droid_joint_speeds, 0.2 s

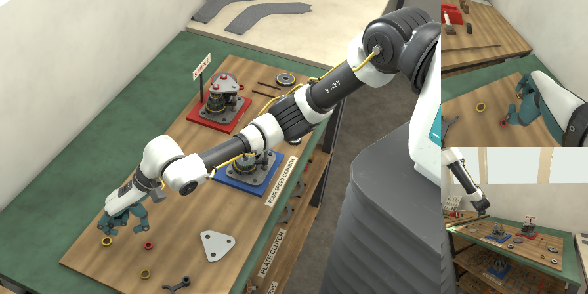R joints 3 32 87 22 -53 35, 474 -449 94, 10 19 -98, 87 -49 -1, 19, tips 17 23 106, 17 71 107, 6 43 74, -10 40 66, -22 39 60. Torso joints 440. Camera 735 237 1074, -44 -56 -70, -79 61 1

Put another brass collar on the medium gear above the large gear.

[0.48, -0.18, -1.05, -0.38, 0.44, 0.25, 0.80, 0.000, 0.000, 0.000, 0.000, 0.000, 0.000, 0.000, 0.000, 0.000, 0.000, 0.000, 0.000, 0.000, 0.000, 0.000, 0.000]
